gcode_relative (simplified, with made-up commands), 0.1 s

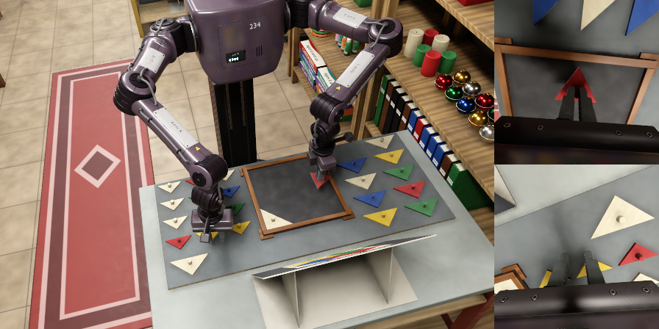R 588 -254 70, -1 0 -100, -32 -95 0, 24. L 472 128 72, -1 0 -100, 100 -6 -1, 6. Base. Camera 1288 -332 1153, -65 17 -74, 31 95 -5

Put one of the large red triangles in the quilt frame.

T1 G91 G1 X4.1 Y-19.8 Z-2.3 A-0.1 B-0.2 C3.1 S24.0
T2 G91 G1 X12.7 Y-16.9 Z-1.4 A-0.1 B-0.2 C9.3 S6.8
